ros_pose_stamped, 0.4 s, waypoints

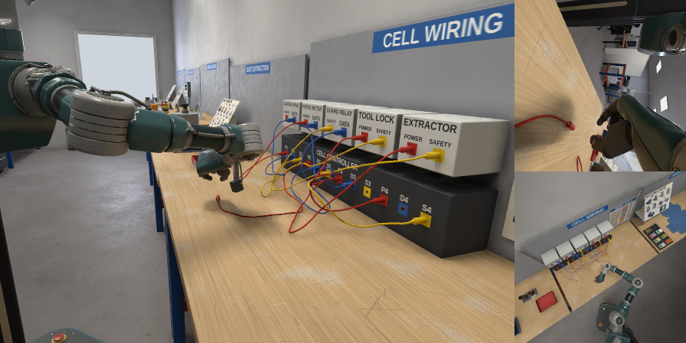R 309 -452 75, 73 30 -61, -38 93 1, 10, tips 16 29 124, 15 65 125, 6 43 74, -10 41 66, -21 39 59. Base. Camera -466 -968 339, 87 43 -25, 45 -89 1
pose: {position: {x: 0.3088, y: -0.4518, z: 0.0755}, orientation: {x: -0.170, y: 0.882, z: 0.087, w: 0.431}}
gripper: {position: 0.0102}
thumb: {thumb_x: 0.0156, thumb_y: 0.0291, thumb_z: 0.1241}
index: {index_x: 0.0153, index_y: 0.0651, index_z: 0.1252}
middle: {middle_x: 0.0061, middle_y: 0.0435, middle_z: 0.0741}
ring: {ring_x: -0.0101, ring_y: 0.0405, ring_z: 0.0663}
little: {little_x: -0.0213, little_y: 0.0389, little_z: 0.0595}
base: {forward: 0.0000, left: 0.0000, turn_left: 0.000}

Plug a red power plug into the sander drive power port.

pose: {position: {x: 0.3188, y: -0.4506, z: 0.0087}, orientation: {x: -0.173, y: 0.881, z: 0.089, w: 0.432}}
thumb: {thumb_x: 0.0158, thumb_y: 0.0290, thumb_z: 0.1241}
index: {index_x: 0.0152, index_y: 0.0648, index_z: 0.1251}
middle: {middle_x: 0.0065, middle_y: 0.0437, middle_z: 0.0743}
ring: {ring_x: -0.0101, ring_y: 0.0406, ring_z: 0.0664}
little: {little_x: -0.0211, little_y: 0.0389, little_z: 0.0595}
base: {forward: 0.0001, left: -0.0001, turn_left: 0.000}
